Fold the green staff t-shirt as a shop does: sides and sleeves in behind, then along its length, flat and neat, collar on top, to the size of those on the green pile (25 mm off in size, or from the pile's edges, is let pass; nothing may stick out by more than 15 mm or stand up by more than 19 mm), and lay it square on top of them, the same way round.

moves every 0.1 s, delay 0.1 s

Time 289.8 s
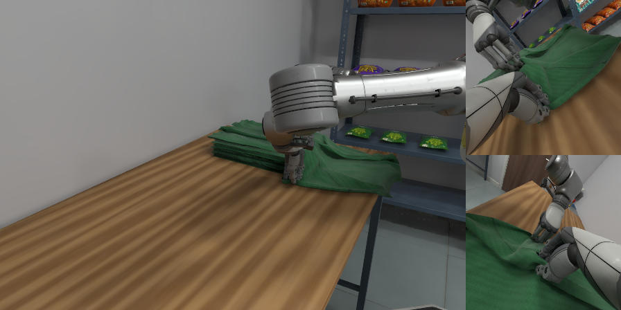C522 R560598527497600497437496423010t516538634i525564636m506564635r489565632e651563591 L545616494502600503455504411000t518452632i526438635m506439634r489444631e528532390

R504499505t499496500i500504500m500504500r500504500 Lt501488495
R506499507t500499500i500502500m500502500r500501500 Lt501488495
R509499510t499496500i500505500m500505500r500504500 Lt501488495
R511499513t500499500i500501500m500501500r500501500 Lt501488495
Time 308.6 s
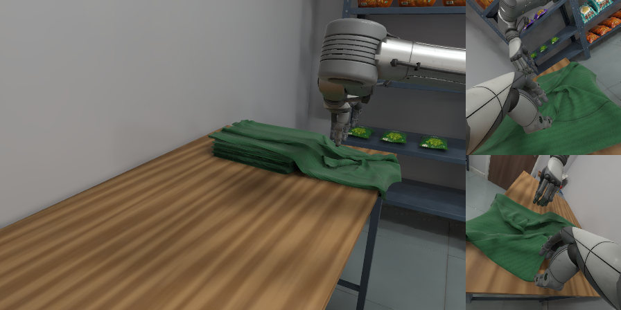C522 R609597574497600497422496438042t514522634i525579635m506580635r489581632e715553586 L582590514502600503460503408031t515473634i525426635m507426635r489425631e551516407

L493497492500492501500t500499500
L495498494500494501500
hold
hold
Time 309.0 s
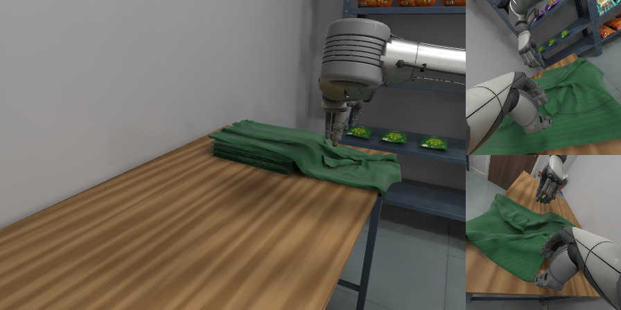C522 R609597574497600497422496438042t514522634i525579635m506580635r489581632e715553586 L578589511501600503471503404030t515472634i525427635m507426635r489425631e551516402

hold
hold
L500500499503500499500t500502500i500498500m500498500r500499500
L500501499506499498500
L500503499510499497500t499504500i500496500m500496500r500496500
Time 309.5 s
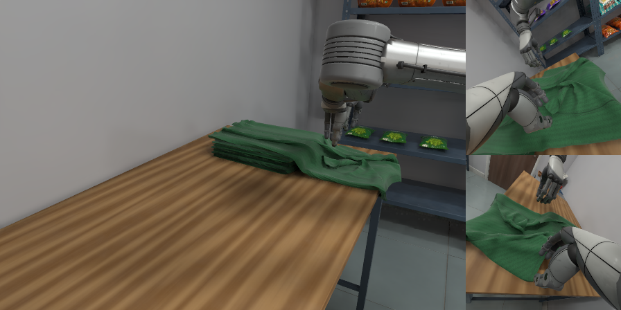C522 R609597574497600497422496437042t514522634i525579635m506580635r489581632e715553586 L578589511501600505472505404030t515472634i525426635m507426635r489425631e551517401

L500505499513499496500t500501500i500499500m500499500r500499500
L500508500516499496500t499504500i500496500m500496500r500496500
L500509501517498495500t500501500i500499500m500499500r500499500
L501510501516498495500t499504500i500496500m500496500r500496500
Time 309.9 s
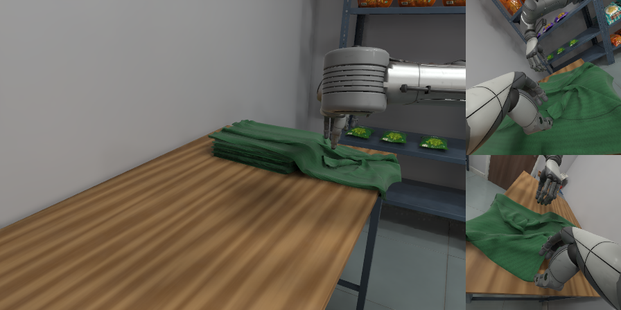C522 R609597574497600497422496437042t514522634i525579635m506580635r489581632e715553586 L578591512506597522474522406036t514476634i525423635m507423635r489422632e550529394

L501510502515498496500t500501500i500499500m500499500r500499500
L501511503513499497500t499504500i500496500m500496500r500496500
L500512503512499497500t500501500i500499500m500499500r500499500
L501512503510499498500t499504500i500496500m500496500r500496500
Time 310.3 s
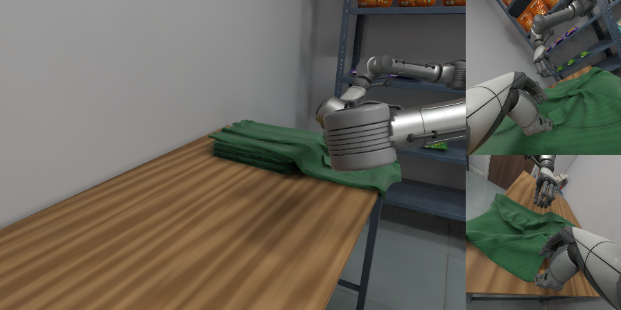C522 R609597574497600497422496438042t514522634i525579635m506580635r489581632e715553586 L578595514511591541478542412043t514479634i525419635m507419635r489419632e552549386

L501512503507499499500t500501500i500499500m500499500r500499500
L501512504505499499500t499504500i500496500m500496500r500496500
L502512505t499506500i500495500m500495500r500495500
L502513505i500495500
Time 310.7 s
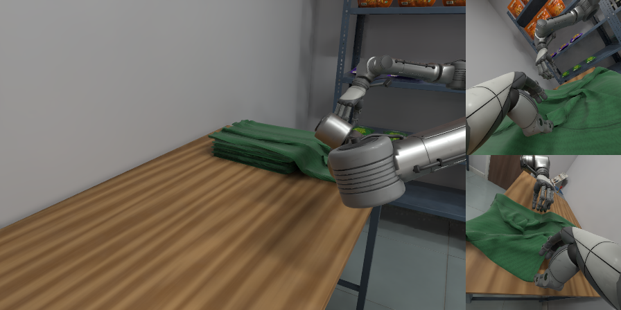C522 R609597574497600497422496437042t514522634i525579635m506580635r489581632e715553586 L579600516512585551480552417049t513481634i525416636m507416635r489416632e555562384

L502512505
L501512504
L501511503
L502508502
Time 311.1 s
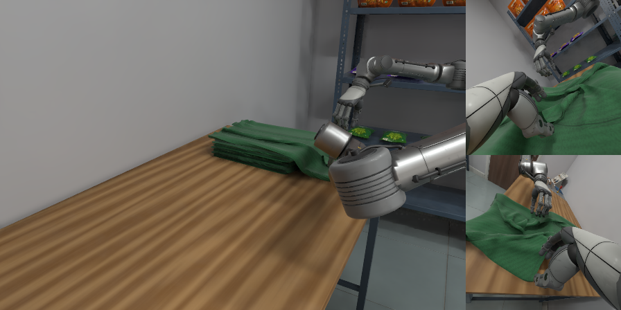C522 R609597574497600497422496437042t514522634i525579635m506580635r489581632e715553586 L579606519512585551480553417059t512487634i525412636m507412635r489411632e557567386

L501506501
hold
hold
hold
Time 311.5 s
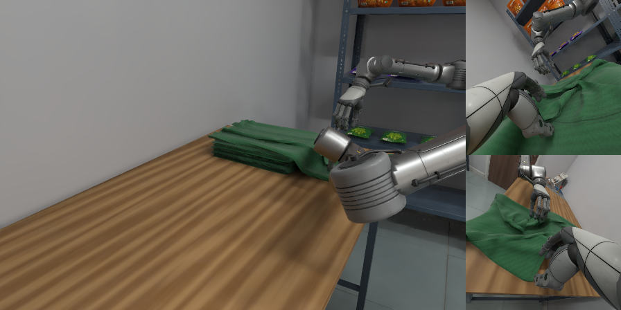C522 R609597574497600497422496437042t514522634i525579635m506580635r489581632e715553586 L579609520512585551480553417059t512487634i525412636m507412635r489411632e558569387

L501499501
L502499502
L502499504
L502499506
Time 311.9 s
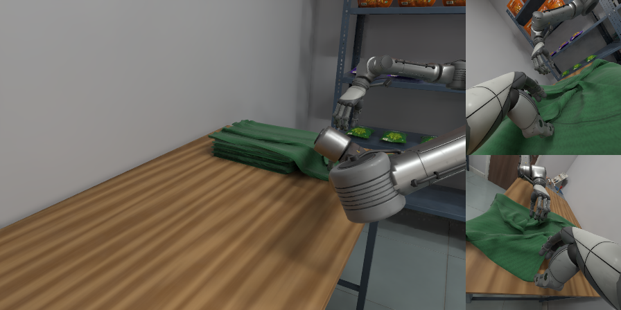C522 R609597574497600497422496438042t514522634i525579635m506580635r489581632e715553586 L580609520512585551480553417059t512487634i525412636m507412635r489411632e558570387

L502499508
L503499508
L503499508
L503499509
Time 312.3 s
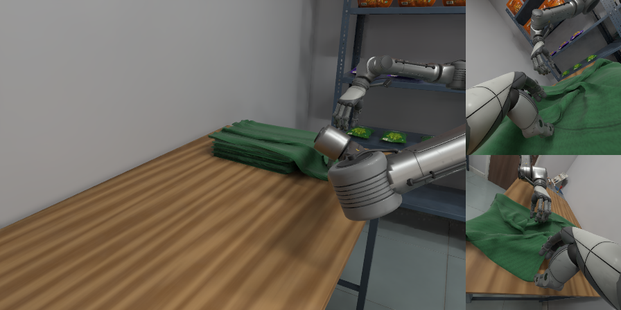C522 R609597574497600497422496437042t514522634i525579635m506580635r489581632e715553586 L580609524512585551480553417059t512487634i525412636m507412635r489411632e558570391

L503498509
L503498509
L503498508
L502498508
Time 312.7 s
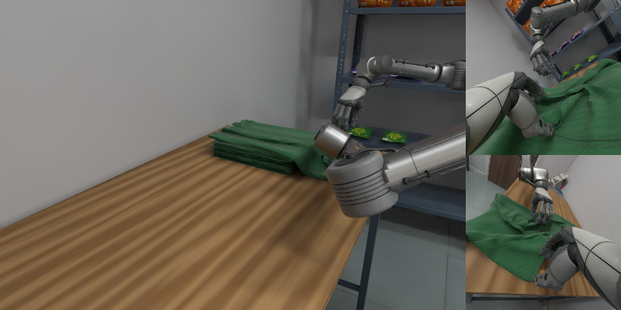C522 R609597574497600497422496437042t514522634i525579635m506580635r489581632e715553586 L581608528512585551480553417059t512487634i525412636m507412635r489411632e558571395

L502498508
L503497509
L503497509
L502496508
